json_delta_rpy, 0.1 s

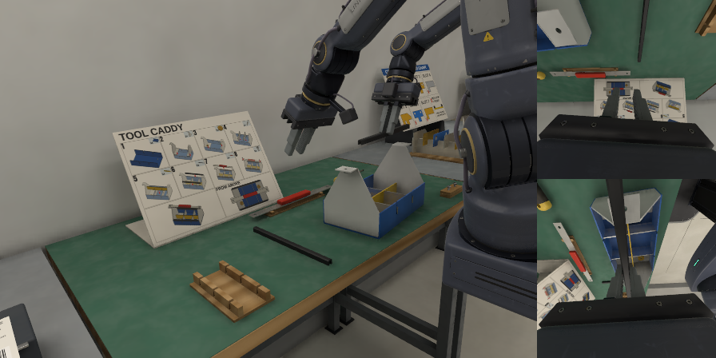R 441 -82 1066, -2 42 -91, -100 -6 0, 11. L 480 220 1068, 50 3 -86, 7 100 7, 22. Base. Camera -103 781 1253, 74 -60 -30, -65 -76 -6

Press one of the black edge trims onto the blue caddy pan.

{"right": {"position": {"x": -21.7, "y": 9.1, "z": -10.1}, "rotation": {"roll": 0.0, "pitch": 0.1, "yaw": 0.4}, "grip": 0.00}}
